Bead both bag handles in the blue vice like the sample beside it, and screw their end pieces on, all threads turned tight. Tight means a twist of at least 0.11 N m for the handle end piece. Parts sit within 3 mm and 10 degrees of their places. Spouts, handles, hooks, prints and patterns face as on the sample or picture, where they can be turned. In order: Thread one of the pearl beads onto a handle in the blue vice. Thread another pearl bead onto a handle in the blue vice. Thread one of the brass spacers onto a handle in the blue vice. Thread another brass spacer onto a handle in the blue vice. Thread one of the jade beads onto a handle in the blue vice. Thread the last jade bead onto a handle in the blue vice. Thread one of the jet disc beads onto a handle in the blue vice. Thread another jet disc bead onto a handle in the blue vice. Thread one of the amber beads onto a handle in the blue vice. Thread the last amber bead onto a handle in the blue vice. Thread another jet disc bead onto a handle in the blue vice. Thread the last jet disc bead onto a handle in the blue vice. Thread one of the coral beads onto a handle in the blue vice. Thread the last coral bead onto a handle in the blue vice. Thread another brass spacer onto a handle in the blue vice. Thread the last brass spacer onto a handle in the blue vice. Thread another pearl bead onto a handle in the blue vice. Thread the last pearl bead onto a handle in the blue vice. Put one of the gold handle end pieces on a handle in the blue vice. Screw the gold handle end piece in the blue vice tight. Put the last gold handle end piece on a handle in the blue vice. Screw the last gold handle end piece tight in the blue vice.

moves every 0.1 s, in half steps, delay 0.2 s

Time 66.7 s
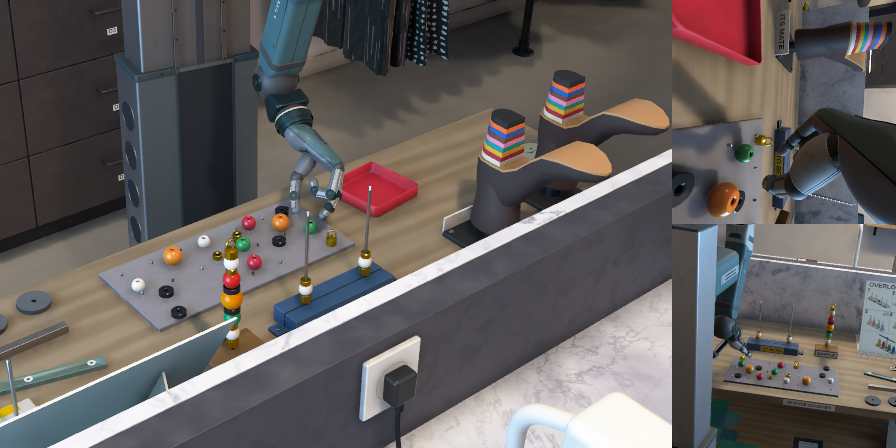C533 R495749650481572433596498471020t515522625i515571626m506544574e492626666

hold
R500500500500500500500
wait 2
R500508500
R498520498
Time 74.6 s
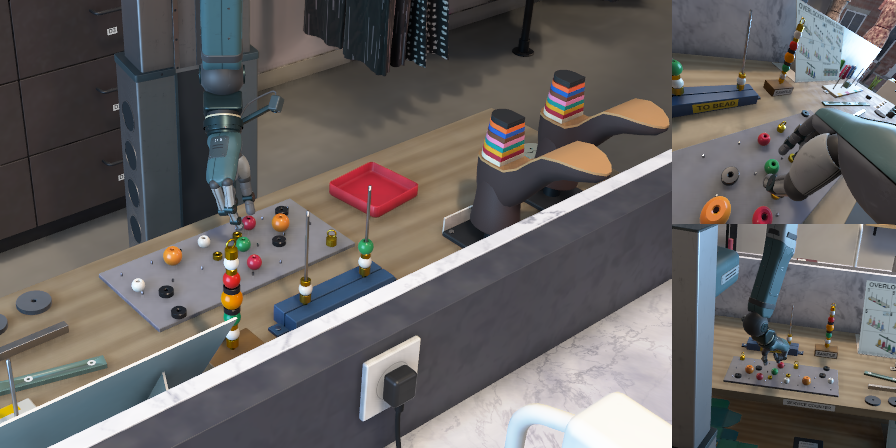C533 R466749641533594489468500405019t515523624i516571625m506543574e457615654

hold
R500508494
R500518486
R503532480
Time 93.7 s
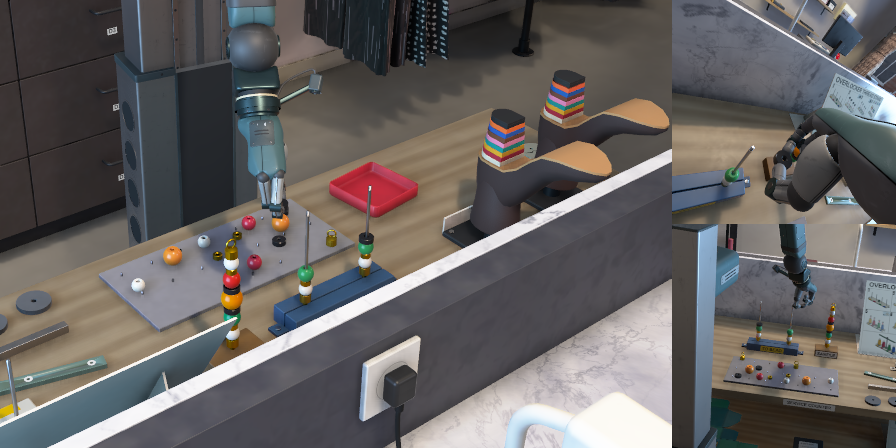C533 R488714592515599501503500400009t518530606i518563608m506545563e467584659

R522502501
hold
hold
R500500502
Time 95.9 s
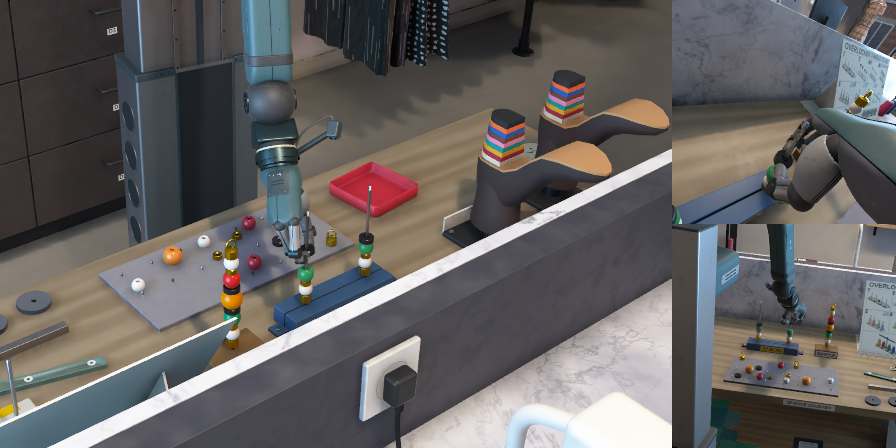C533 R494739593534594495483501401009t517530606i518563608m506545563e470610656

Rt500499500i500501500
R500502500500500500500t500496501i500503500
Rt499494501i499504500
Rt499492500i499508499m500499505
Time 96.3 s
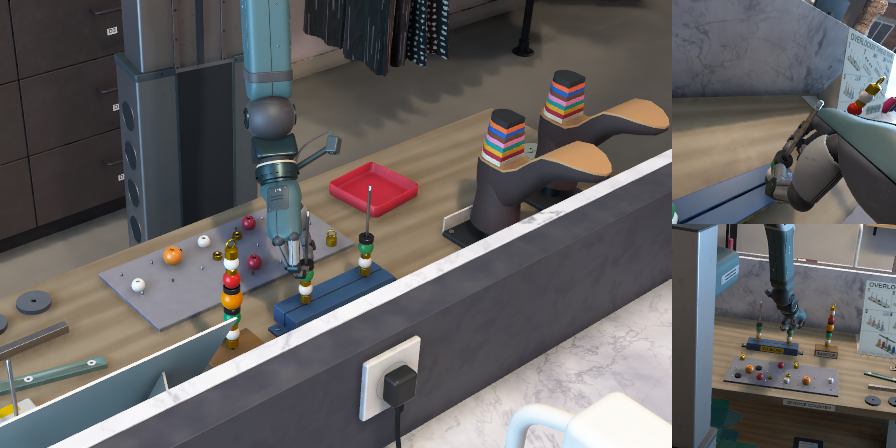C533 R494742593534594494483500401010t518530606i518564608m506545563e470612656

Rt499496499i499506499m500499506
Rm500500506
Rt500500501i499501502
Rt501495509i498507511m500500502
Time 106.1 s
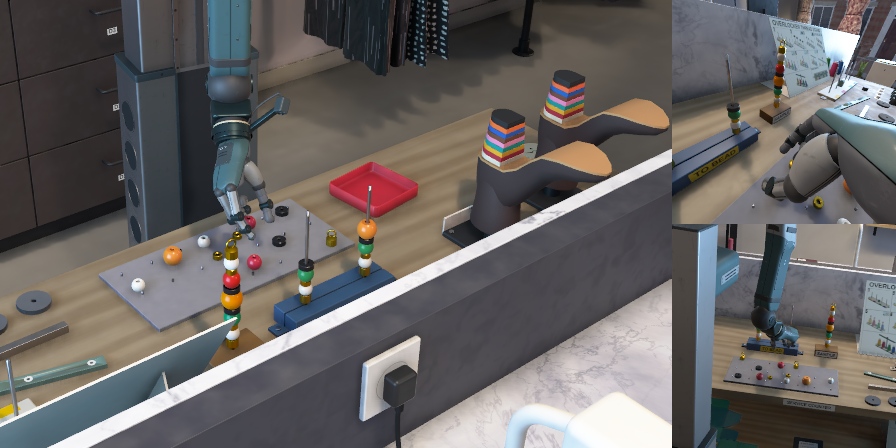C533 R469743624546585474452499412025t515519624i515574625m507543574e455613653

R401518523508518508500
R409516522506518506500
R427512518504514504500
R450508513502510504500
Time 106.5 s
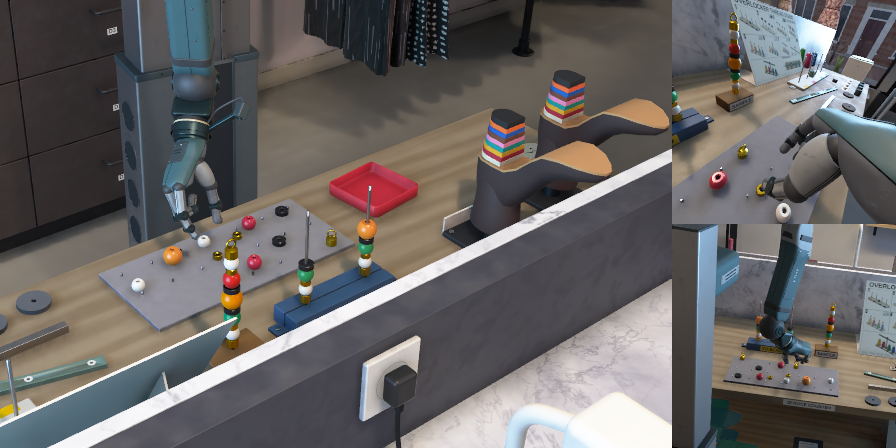C533 R448747629537589473441500419025t515519624i515574625m507543574e439615654

R472504505
R488502502
R496500502500502500500
hold
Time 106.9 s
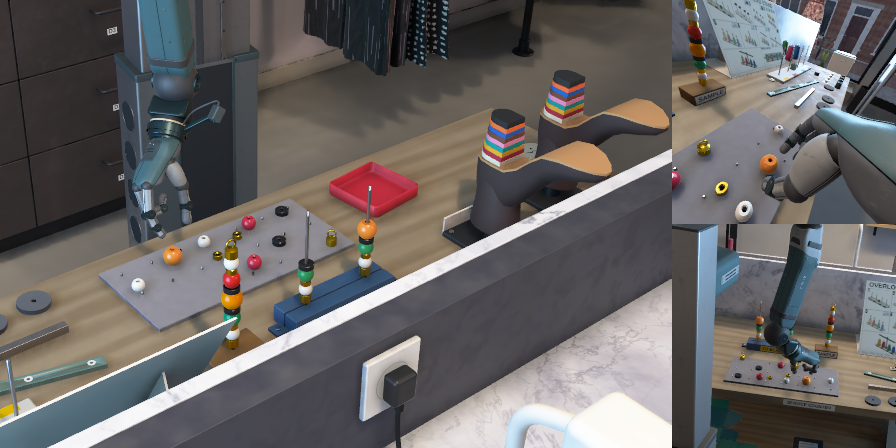C533 R438749631534590472436500423025t515519624i515574625m507543574e434616654

R498500500
hold
R500502498
R502508492
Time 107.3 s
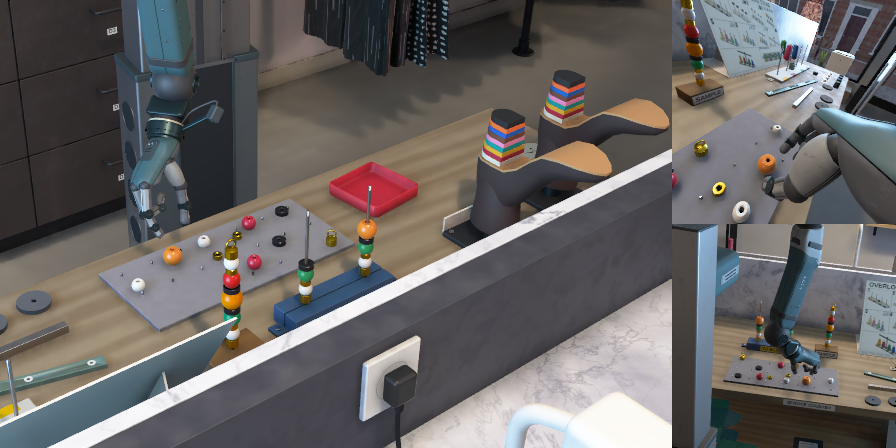C533 R438749631533590472436500423025t515519624i515574625m507543574e434616654

R502518484500498500500
R503532476
R503540470500498500500t500504500i500496500
R501538480
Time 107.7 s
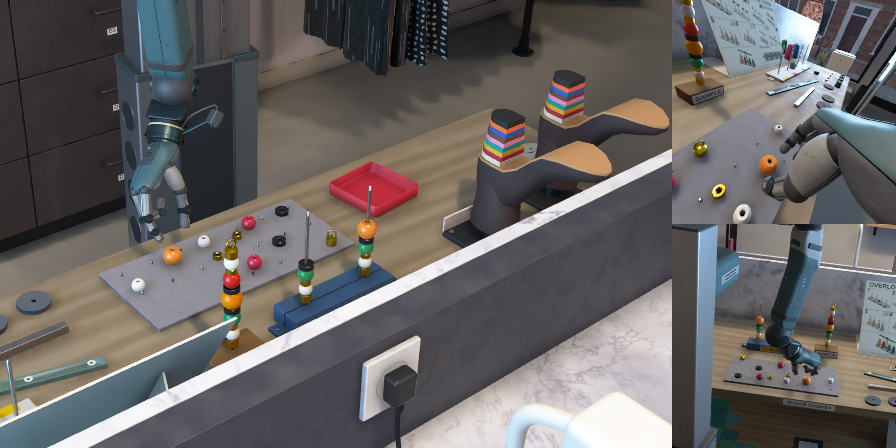C533 R438752629534590472436500423025t515519624i515574625m507543574e434619655

R500528490t500504500i500496500
R500514498t500503500i500496500
R500504500t500503500i500496500
Ri500496500
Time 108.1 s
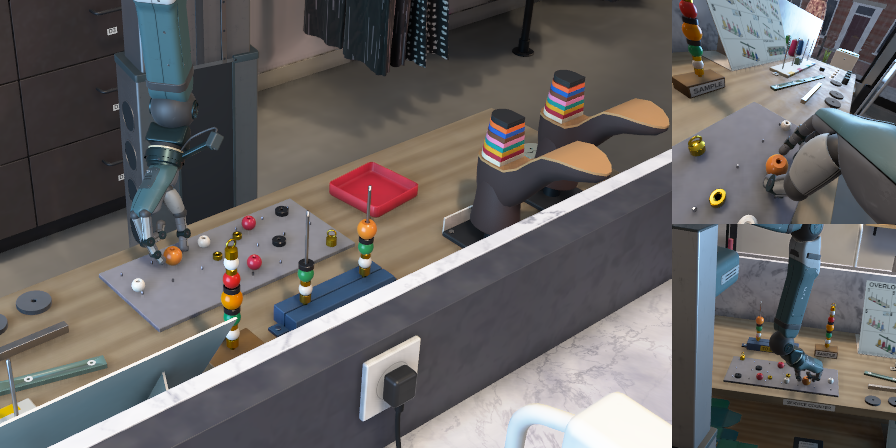C533 R439759625534590473437500422019t515523624i515570625m507543574e435625655

Rt500503500i500496500
R500498500
R500488500t500508498i501492498m500500497
R502472498500498500500t501512497i502488496
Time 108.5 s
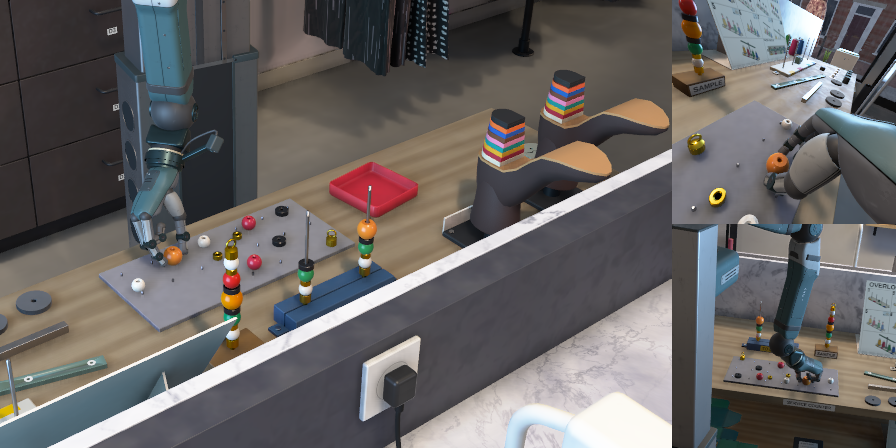C533 R439759625534590473437500423016t515525624i515567626m507543574e435625655

R514448492500496500500m500500497
R528428483500492500500t501513497i501488497m500500497
R543416473500488500500i501488497m500500497
R555414465500486500500m500500497
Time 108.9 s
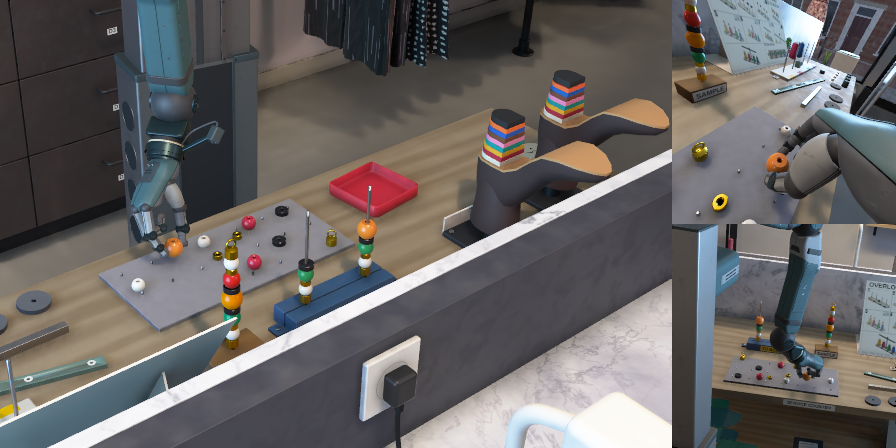C533 R441751624534590473438500421014t515526624i516565625m507544571e437615654

R565416462500484500500m500500497
R571420460500482500500
R575424458500482500500m500500497
R577428454500484500500
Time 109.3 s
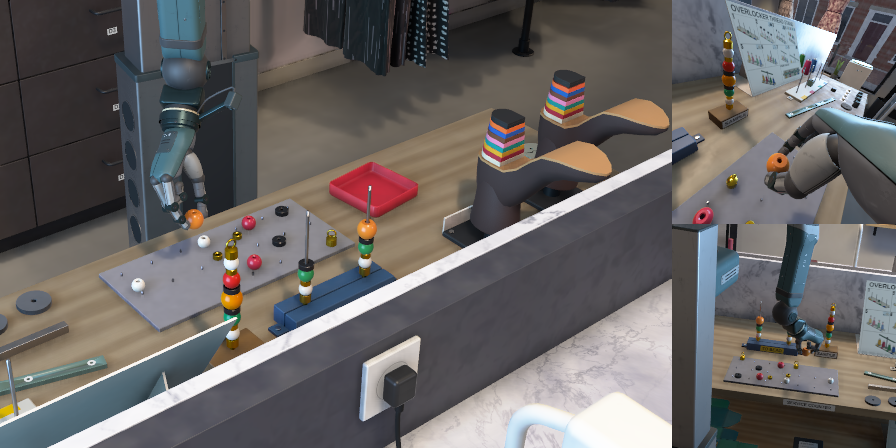C533 R452733617537590477447500415014t515526624i515566625m507544567e447597654

R579432452500484498500
R583436450500484500500m500501498
R587444450500482500500
R589452448500484500500
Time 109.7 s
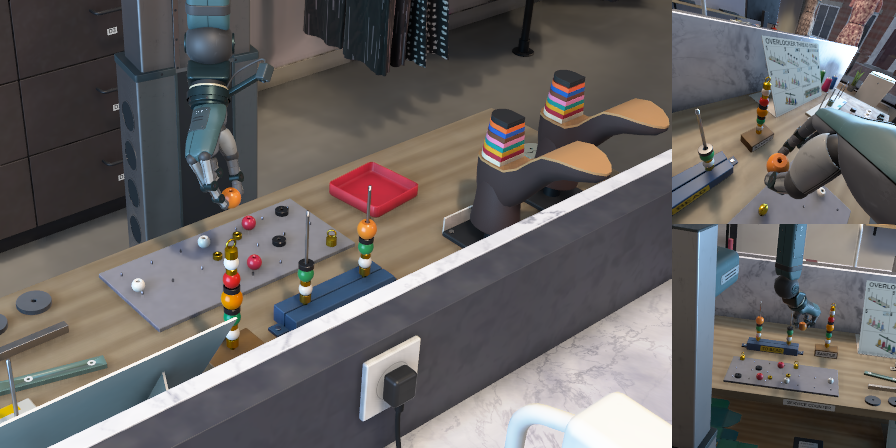C533 R468718607539590482458500409014t515526624i515566625m507544564e457583658

R585466450500486500500
R579480454500486500500
R559494468500490500500
R537500479
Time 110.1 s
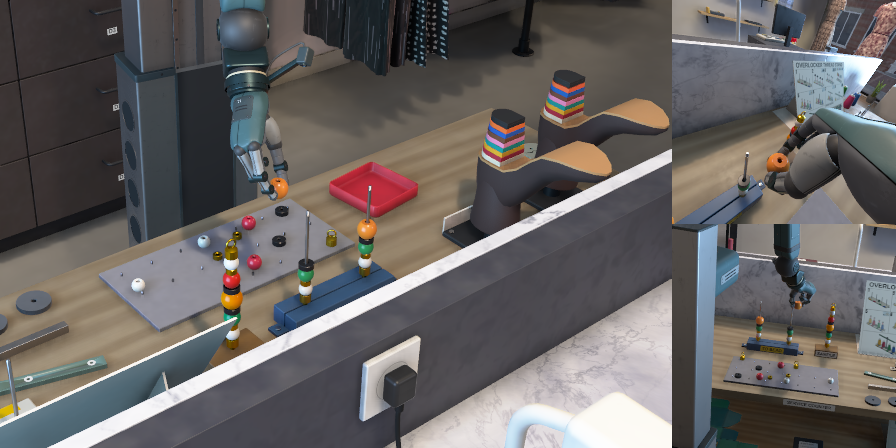C533 R486709597541590487469500405014t515526624i515566625m507545563e465580661

R516502490
R506502498500500500500
hold
hold
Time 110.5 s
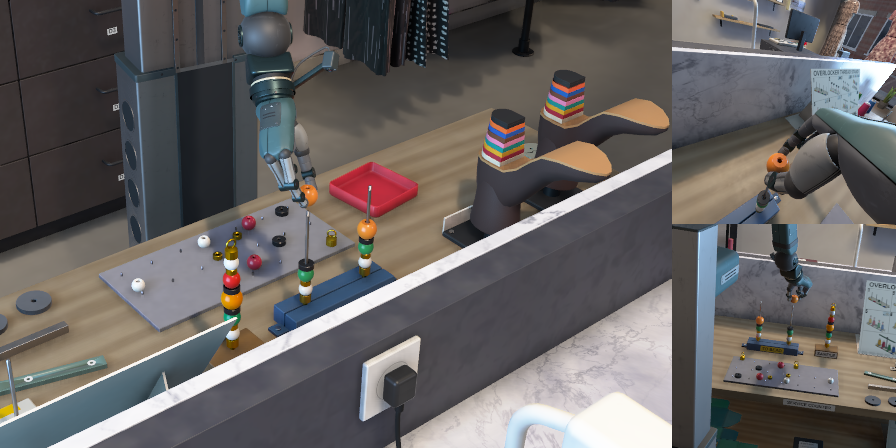C533 R493709593542590488472500404014t515526624i515566625m507545563e468581661

R500506500
R500514500
R500522500
R500528502
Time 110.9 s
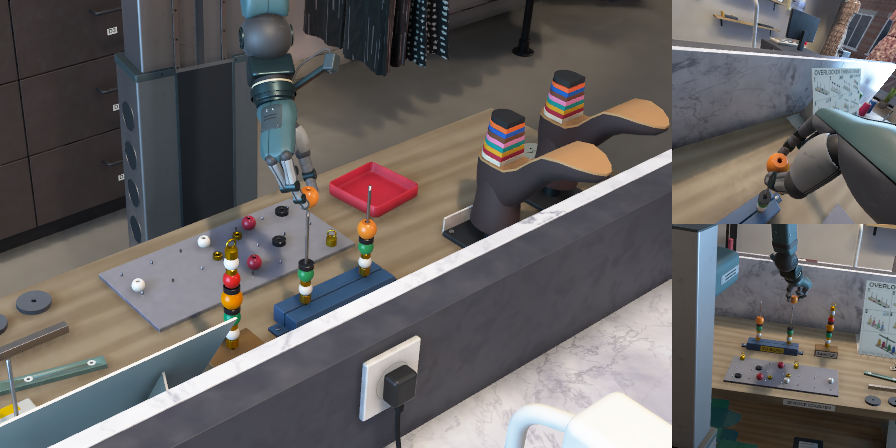C533 R493710593542590488473500404014t515526624i515566625m507545563e468582661

R500544500
R500562500
R500578500
R500582500
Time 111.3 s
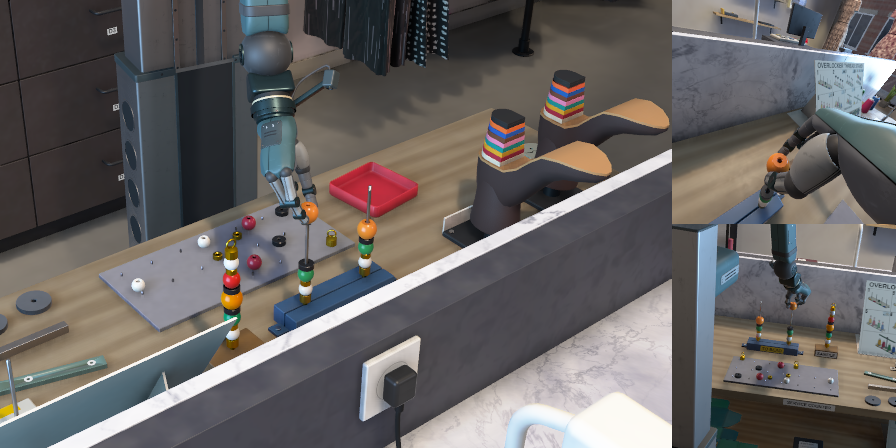C533 R493719593542590489473500404014t515526624i515566625m507545563e469591658

R498564502498500500500
R498540502t501510498i501491498
R498520500t501503499i501497499
R498508500t500499500i500501500
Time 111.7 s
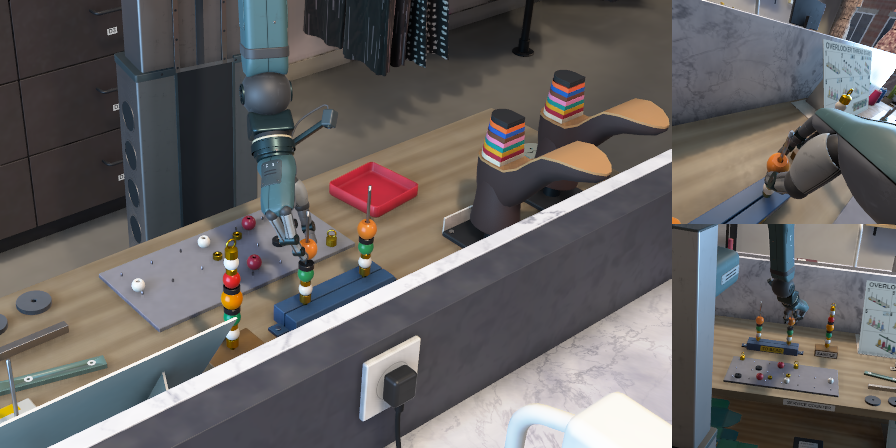C533 R494733593542590488473500404014t515526624i515566625m507545563e469604656

R500502500t500497500i500503500
Rt500495500i500505500
Rt500493500i500507500m500499505
Rt500496500m500498507
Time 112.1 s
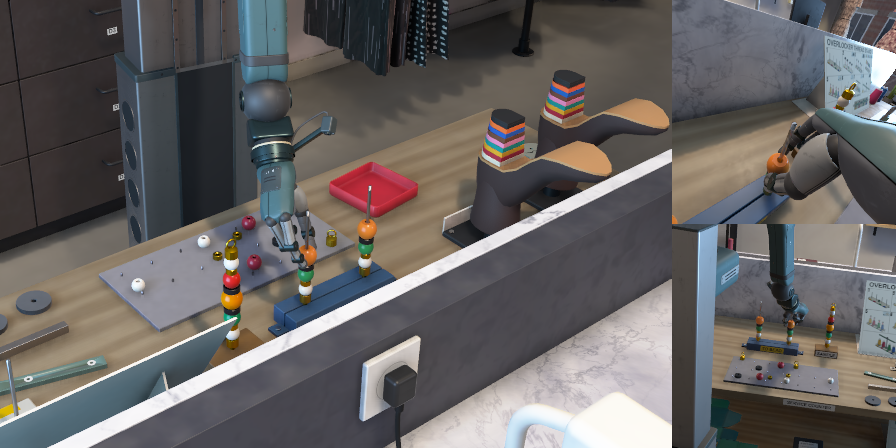C533 R494734593542590488473500404019t515523624i515570625m507545563e469605656

Rm499498507
Rt500499501i500502501
Rt500492502i500509502m500500503
Rt500482502i500520501
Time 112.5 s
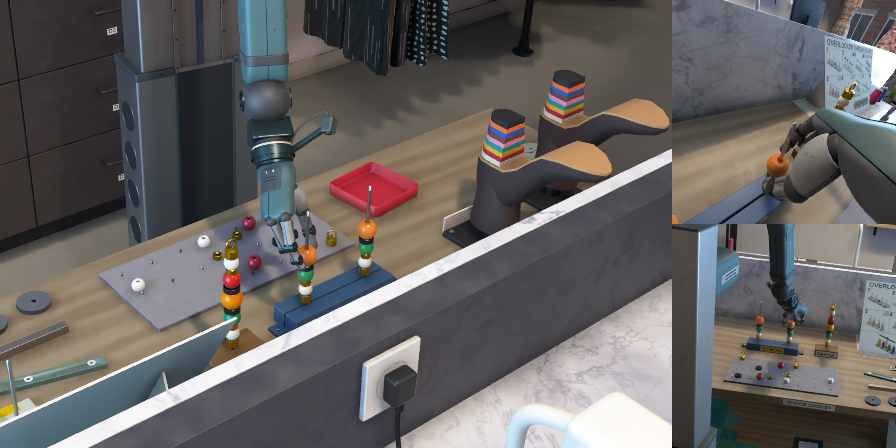C533 R493734593542590488473500404025t515519624i515575625m506542570e469605656

Rt500475499i500525498m500501503
Rt501478497i501520497
hold
Rt500494498
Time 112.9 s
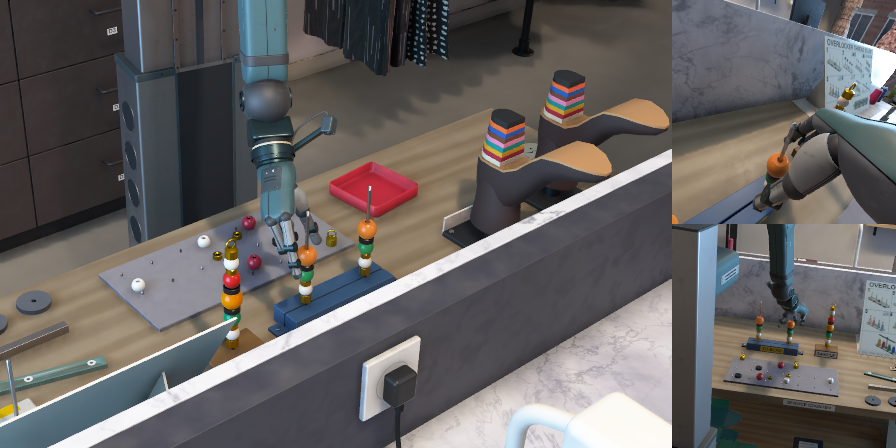C533 R493734593542590488473500404064t515494625i515602625m506543574e469605656

hold
hold
R488500504500502500500
R476500509500504500500t500510502i499493501
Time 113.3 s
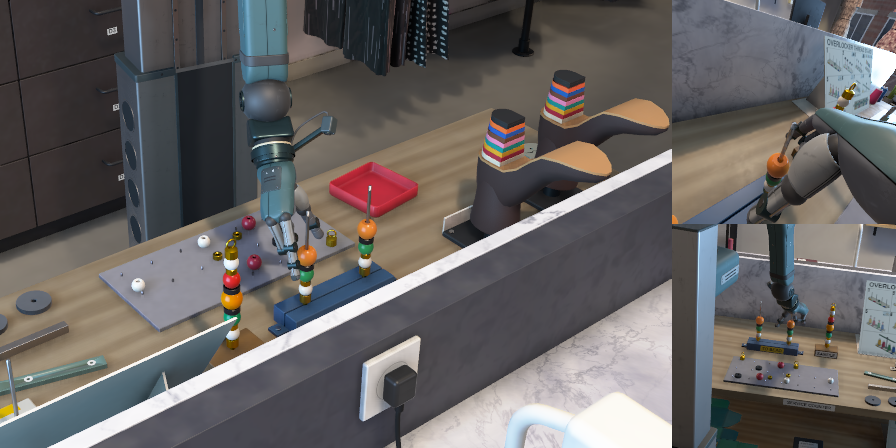C533 R493734593542590488473500404070t515488623i516604624m506543574e469605656

R471504523500504500500t500516500i499487501
R471510541500502502500t500516497i500489500
R476516565502498504500t500511492i500494497
R480522585502494506500t500512484i500492488
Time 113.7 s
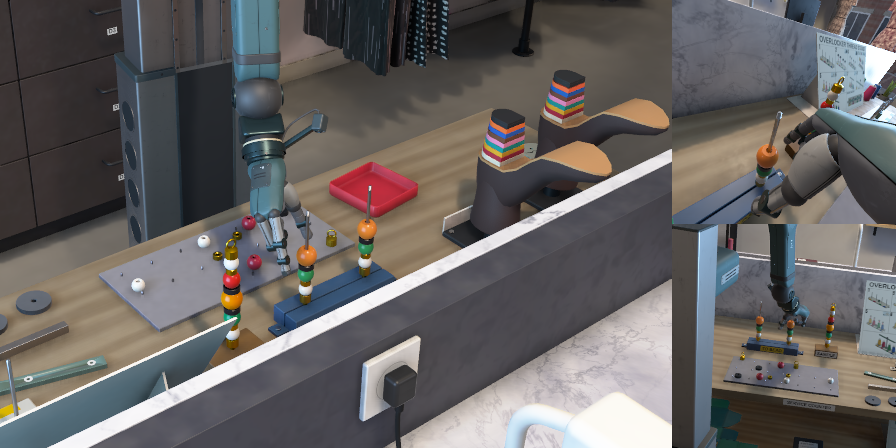C533 R488735598541590487470500404049t515503623i515590626m506543574e467604655

R483528598502492508500t501510486i501489482
R487530602502490508500t501512491i501490486
R491530604502486510500t501509497i501491493
R491530604504486510500t500501499i500499498
